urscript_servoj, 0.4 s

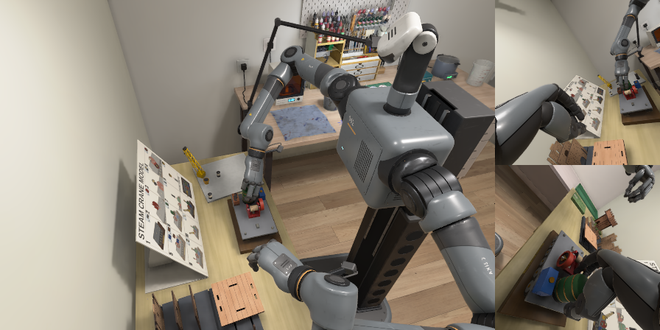R joints 52 86 -79 121 -90 24 132, 426 -139 114, 31 -5 -95, 15 99 -1, 56, tips 15 10 123, 27 82 124, 6 82 124, -13 41 60. L joints -19 67 20 115 -61 58 127, 436 263 297, 20 -36 -91, -54 74 -41, 4, tips 17 -36 124, 24 -57 124, 6 -56 125, -13 -57 121. Torso joints 698. Base. Camera 525 620 948, -9 -73 -68, -99 14 -1
servoj([0.9147, 1.5001, -1.3778, 2.1188, -1.5641, 0.4128, 2.3083]) # right
rq_move(107) # right
set_thumb([0.015, 0.010, 0.123]) # right
set_index([0.027, 0.082, 0.124]) # right
set_middle([0.006, 0.082, 0.124]) # right
set_ring([-0.013, 0.041, 0.060]) # right
servoj([-0.3290, 1.1769, 0.3464, 2.0073, -1.0615, 1.0167, 2.2081]) # left
rq_move(245) # left
set_thumb([0.017, -0.036, 0.124]) # left
set_index([0.024, -0.057, 0.124]) # left
set_middle([0.006, -0.056, 0.125]) # left
set_ring([-0.013, -0.057, 0.121]) # left
set_torso([0.698])
set_base([0.000, 0.000, 0.0000])

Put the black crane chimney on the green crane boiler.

servoj([0.9356, 1.5666, -1.3261, 2.1420, -1.4315, 0.4640, 2.2119]) # right
rq_move(103) # right
set_thumb([0.017, 0.010, 0.123]) # right
set_index([0.026, 0.084, 0.124]) # right
set_middle([0.006, 0.084, 0.124]) # right
set_ring([-0.013, 0.040, 0.066]) # right
servoj([-0.3301, 1.1760, 0.3463, 2.0080, -1.0622, 1.0161, 2.2077]) # left
set_thumb([0.017, -0.036, 0.123]) # left
set_index([0.024, -0.056, 0.124]) # left
set_middle([0.006, -0.057, 0.125]) # left
set_ring([-0.014, -0.058, 0.121]) # left
set_base([0.000, 0.000, -0.0002])
